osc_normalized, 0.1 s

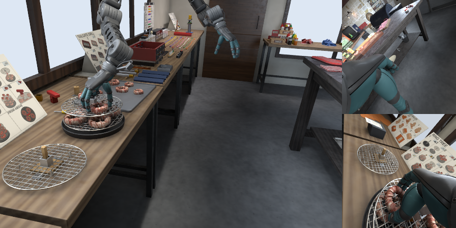R 456 -695 976, 0 0 -100, -26 -97 0, 68, tips 15 5 125, 24 89 126, 6 88 125, -11 43 55. L 562 45 1103, 0 0 -100, -100 0 0, 96, tips 15 12 123, 21 -106 124, 4 -106 125, -13 -107 122. Base. Camera 1245 -1207 1368, -58 70 -42, 75 66 5

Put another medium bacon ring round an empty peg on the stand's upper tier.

[0.000, 0.000, 0.063, 0.000, 0.000, 0.000, -0.71, -0.001, -0.016, 0.000, 0.000, 0.013, 0.000, 0.000, 0.019, 0.000, 0.000, 0.000, 0.019, 0.000, 0.000, 0.000, 0.000, 0.000, 0.000, -1.00, 0.000, 0.000, 0.000, 0.000, 0.000, 0.000, 0.000, 0.000, 0.000, 0.000, 0.000, 0.000, 0.000, 0.000, 0.000]
